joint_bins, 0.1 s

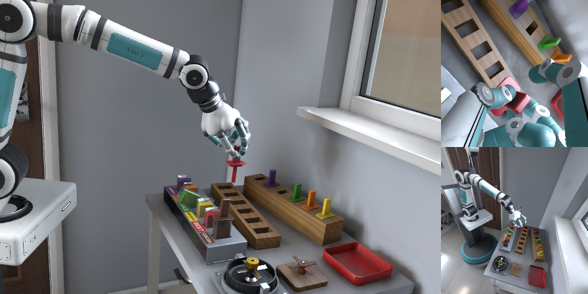R joints -15 3 106 14 39 66, 621 189 221, 48 28 -83, 52 -86 1, 9, tips 0 -11 148, 37 -12 147, 7 10 148, -8 10 147, 20 7 93. Torso joints 509. Base. Camera 627 -880 559, -5 95 -30, 99 7 8

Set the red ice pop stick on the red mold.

136 121 136 132 128 120 0 128 128 128 128 128 128 128 128 128 128 128 128 128 128 128 128 128 128 128
